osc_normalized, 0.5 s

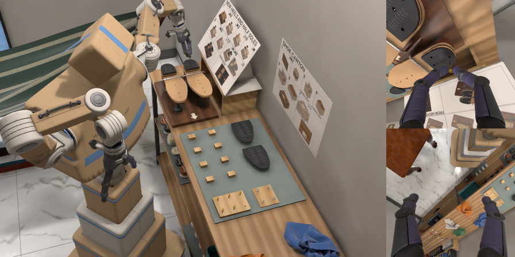R 278 -238 500, 0 0 -100, 0 100 0, 126, tips 0 -74 146, 0 74 147. L -75 772 198, 30 10 -95, -32 95 0, 6, tips 0 11 146, 0 -11 147. Base. Camera 897 -883 1619, -35 61 -72, 86 51 1

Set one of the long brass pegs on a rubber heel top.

[0.000, 0.000, 0.000, 0.000, 0.000, 0.000, -1.00, 0.000, 0.000, 0.000, 0.000, 0.000, 0.000, -0.035, -0.022, -0.041, 0.000, 0.000, 0.000, 1.00, 0.000, 0.008, 0.005, 0.000, 0.000, 0.000, 0.000, 0.000, 0.000]
